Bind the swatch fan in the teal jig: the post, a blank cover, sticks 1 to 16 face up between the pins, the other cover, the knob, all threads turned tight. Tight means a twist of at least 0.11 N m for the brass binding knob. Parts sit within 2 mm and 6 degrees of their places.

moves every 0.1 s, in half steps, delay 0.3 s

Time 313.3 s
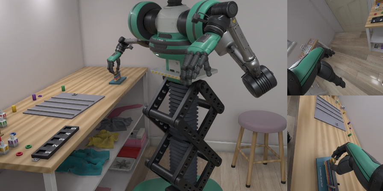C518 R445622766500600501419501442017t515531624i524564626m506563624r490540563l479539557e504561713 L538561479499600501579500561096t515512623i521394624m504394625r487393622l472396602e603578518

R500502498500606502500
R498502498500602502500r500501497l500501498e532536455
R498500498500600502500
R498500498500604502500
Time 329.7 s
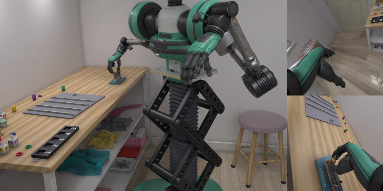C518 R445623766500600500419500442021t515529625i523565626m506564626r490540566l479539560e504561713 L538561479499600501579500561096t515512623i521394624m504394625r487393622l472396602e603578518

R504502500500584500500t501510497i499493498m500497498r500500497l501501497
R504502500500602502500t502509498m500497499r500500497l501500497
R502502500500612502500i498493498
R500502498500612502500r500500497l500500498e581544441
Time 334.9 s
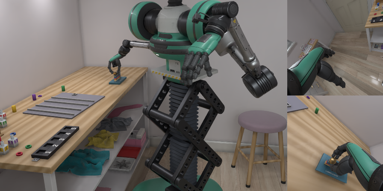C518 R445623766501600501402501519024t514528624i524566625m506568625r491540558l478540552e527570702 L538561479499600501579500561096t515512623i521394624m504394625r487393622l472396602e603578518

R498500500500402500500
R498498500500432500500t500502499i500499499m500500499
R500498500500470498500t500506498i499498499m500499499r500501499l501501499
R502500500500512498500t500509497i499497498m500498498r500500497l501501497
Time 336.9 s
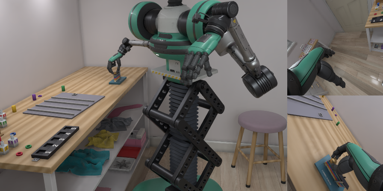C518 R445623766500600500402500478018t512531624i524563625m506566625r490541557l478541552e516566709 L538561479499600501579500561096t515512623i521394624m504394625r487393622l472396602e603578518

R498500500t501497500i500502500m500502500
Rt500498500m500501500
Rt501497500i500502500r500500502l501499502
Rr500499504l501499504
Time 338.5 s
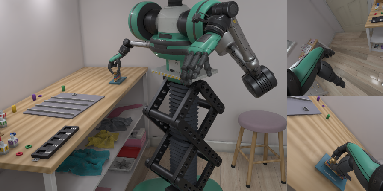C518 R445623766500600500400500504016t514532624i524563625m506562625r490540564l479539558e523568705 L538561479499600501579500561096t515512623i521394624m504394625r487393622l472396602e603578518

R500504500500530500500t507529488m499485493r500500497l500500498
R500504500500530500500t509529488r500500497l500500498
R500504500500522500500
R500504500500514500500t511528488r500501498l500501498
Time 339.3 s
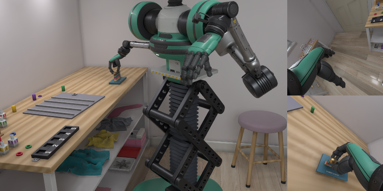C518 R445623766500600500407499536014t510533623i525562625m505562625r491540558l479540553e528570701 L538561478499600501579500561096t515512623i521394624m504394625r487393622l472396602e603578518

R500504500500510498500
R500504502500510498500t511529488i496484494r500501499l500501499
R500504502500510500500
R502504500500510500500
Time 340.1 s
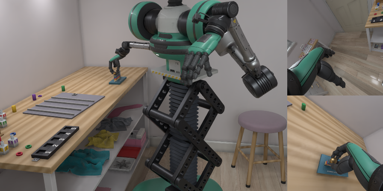C518 R445623766499600501413499550014t513533624i525561625m505562625r490542556l478542551e529571699 L538561478499600501579500561096t515512623i521394624m504394625r487393622l472396602e603578518

R502504500500510500500
R502504500500510498500
R500506502500510498500
R500500500500496500500
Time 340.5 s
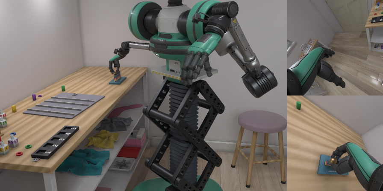C518 R445623766499600501417499555014t513533624i525561625m505562625r490542556l478542551e530571699 L538561478499600501579500561096t515512623i521394624m504394625r487393622l472396602e603578518

R500500500
hold
hold
Rt510529487i496484493r500501500
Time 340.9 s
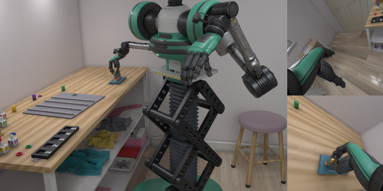C518 R445623766499600501417499556014t514533624i525561625m505562625r490542556l478542551e530572698 L538561478499600501579500561096t515512623i521394624m504394625r487393622l472396602e603578518

R500500500500502500500t505515495i497492497m501492497
Rt499500500i500499500m500499500r500499500
R500500500500502500500t500499500i500501500m500501500r500499500
R500502500500504500500t500499500i500502500m499501500
R500502500500486500500t501499500i500502500m500502500
R500500500500454500500t501498500i500503500m500503500
R500500502500430500500t501493500i500506500m501507500r500500503l500499503
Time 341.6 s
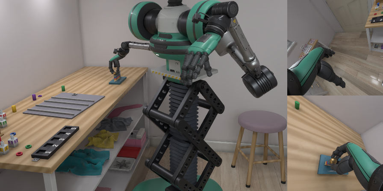C518 R445623766499600501418499557017t513530624i525562625m505563625r490542556l478542551e530572698 L538561479499600501579500561096t515512623i521394624m504394625r487393622l472396602e603578518

R500500504500422500500t501494500i499506500m501507500r500499503
R500498502500438500500t501496500i499503500m501503500r500499507l501498506
R500496500502470500500m501499500l500499503
Rt501500500l500500503
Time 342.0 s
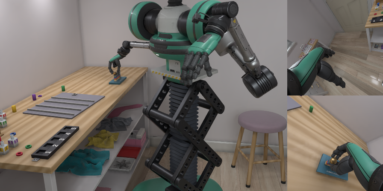C518 R445624766500600500405499531024t514528624i525566625m505567625r490542557l478542551e528569702 L538561479499600501579500561096t515512623i521394624m504394625r487393622l472396602e603578518

R500498500500500500500r500500502l500500502
R500500500t500501500r500500502
Rr500500502
R500500500t500504500i500496500m500495500l501499502
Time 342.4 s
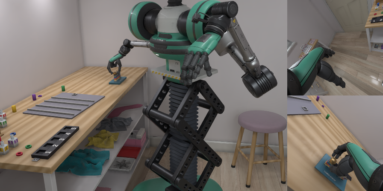C518 R445623766499600501400499504031t515524624i524569625m506569625r490541563l478540556e524567705 L538561479499600501579500561096t515512623i521394624m504394625r487393622l472396602e603578518

R502496500500500498500t500504500
Rt500504500i500496500m500495500
Rt500504500i500496500m500495500
Rt500504500i500496500m500495500
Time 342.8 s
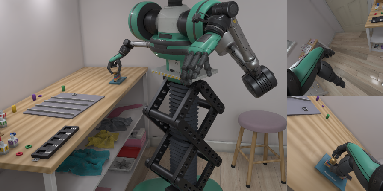C518 R445623766499600501400499504028t515525624i524568625m506568625r490541565l478540559e524567705 L538561479499600501579500561096t515512623i521394624m504394625r487393622l472396602e603578518

Rt500499500i500496500m500499500
Rt501508498i499497499m500496498r500500499l500500499
R500500500500506500500t502519494i498493498m499492496r500500497l500500497
R500502500500516500500t503529489i498489496m499488494
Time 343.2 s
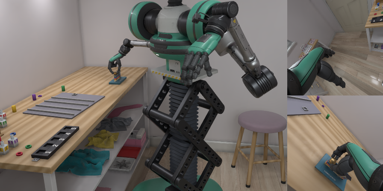C518 R445623766500600500400500504019t515529624i524564625m506562626r490541566l479539560e524567705 L538561479499600501579500561096t515512623i521394624m504394625r487393622l472396602e603578518

R500502500500526500500i498488495m499488494r500500497l501500497
R502504498500528500500t504527490i498486495m500486494r500500497l501501497
R502504500500528500500t506528489i497485495m499484493
R502504500500528500500m499484493r500500497l500500498
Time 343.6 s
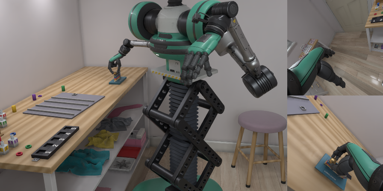C518 R445623766500600500400500509016t514531624i524563625m506562625r490541563l479539557e525567705 L538561479499600501579500561096t515512623i521394624m504394625r487393622l472396602e603578518

R500504500500526500500i497487495r500500497l500500498
R500504500500518500500t510528488l500500498
R500500502500492500500
Rt512529488r499501498l500501498
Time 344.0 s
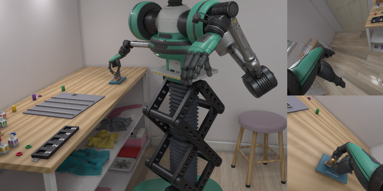C518 R445623766500600501404500529015t510532623i524561625m506562625r490540560l479540554e528568702 L538561478499600501579500561096t515512623i521394624m504394625r487393622l472396602e603578518

hold
hold
Ri498486495r500502499l500501499
hold
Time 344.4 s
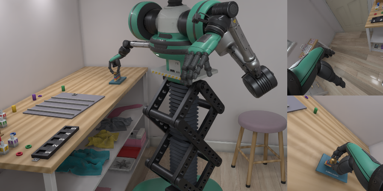C518 R445623766500600501405500530015t511532623i523562625m506562625r490541558l479540552e528568702 L538561479499600501579500561096t515512623i521394624m504394625r487393622l472396602e603578518

hold
Rt511529488
Re497510494
R500500500500502500500
hold
Rt512529488
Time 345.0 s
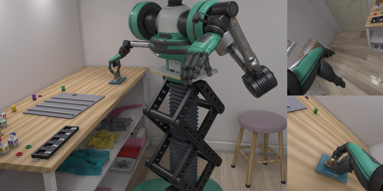C518 R445623766500600501405500530015t512532623i524562625m506562625r490543556l478542551e528568702 L538561479499600501579500561096t515512623i521394624m504394625r487393622l472396602e603578518

hold
hold
Rt507517494i498492497m500491496
Rt500502500i500499500m500499500
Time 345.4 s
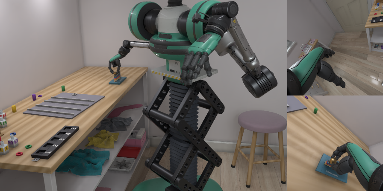C518 R445623766500600501405500530015t512532624i524562625m506562625r490543556l478542551e528569702 L538561479499600501579500561096t515512623i521394624m504394625r487393622l472396602e603578518

Rt499499500i500501500m500501500
Rt500499500i500501500m500501500
Rt501499500i500502500m500502500
Rt501498500i500503500m500502500
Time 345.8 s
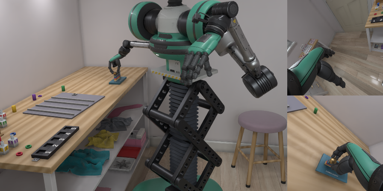C518 R445623766500600501405500530017t512530624i524562625m506563626r490543556l478542551e528569702 L538561479499600501579500561096t515512623i521394624m504394625r487393622l472396602e603578518

Rt502493500i500508500m500507500r500498502l500499501
Rt502494500r500497504l501498505
R500500498t502496500i499504500r500498506l500498504
Rl500500505
R500494500t501496500i500502500m500503499l500499504
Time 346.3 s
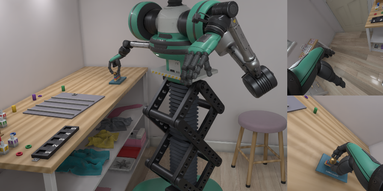C518 R445623766500600501405500531024t512527624i524567625m506566626r490542556l478541551e528569702 L538561479499600501579500561096t515512623i521394624m504394625r487393622l472396602e603578518

R500484500r500500502l501499504e498504498
R500468500m500502500r500500502e494510497
R498448502500498500500i500501500r500500502e496502500
R493434509500496500500r500500502e489492511
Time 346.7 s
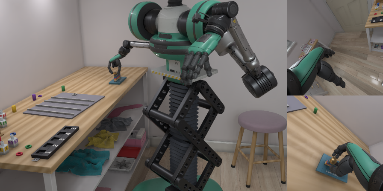C518 R445623766500600501405500531034t514523624i524571625m506572625r490540562l478540557e528569702 L538561479499600501579500561096t515512623i521394624m504394625r487393622l472396602e603578518

R484430519498494500500r500500502e472490521
R474440526498492498500e458486528
R470456529
R474472526500496500500
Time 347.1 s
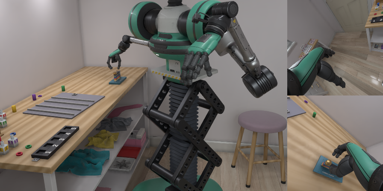C518 R445613766500600501404499529039t514520624i524573625m506574625r490540565l479539559e527569702 L538561479499600501579500561096t515512623i521394624m504394625r487393622l472396602e603578518

R484484519
R491492511
R496496504
hold
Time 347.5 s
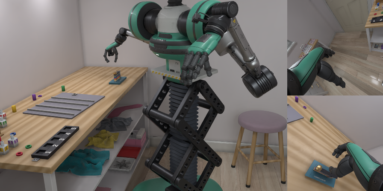C518 R439603772500600500403500525039t514520624i524573625m506574625r490540566l479539559e519566708 L538561479499600501579500561096t515512623i521394624m504394625r487393622l472396602e603578518

hold
R500500500
hold
hold
